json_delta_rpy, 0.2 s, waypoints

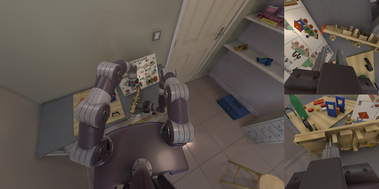R 359 -39 65, 40 81 -42, 89 -45 0, 4. L 505 -36 155, 2 1 -100, -93 37 -2, 30. Base. Camera 10 -15 836, 51 -10 -85, -19 -98 0

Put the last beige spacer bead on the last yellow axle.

{"right": {"position": {"x": 0.4, "y": 0.2, "z": 0.3}, "rotation": {"roll": -0.2, "pitch": -0.3, "yaw": 0.4}, "grip": 0.00}, "left": {"position": {"x": 36.8, "y": 136.7, "z": 0.9}, "rotation": {"roll": -1.8, "pitch": -7.1, "yaw": 26.4}, "grip": 0.39}, "base": {"forward": 0.0, "left": -0.1, "turn_left": 0.0}}
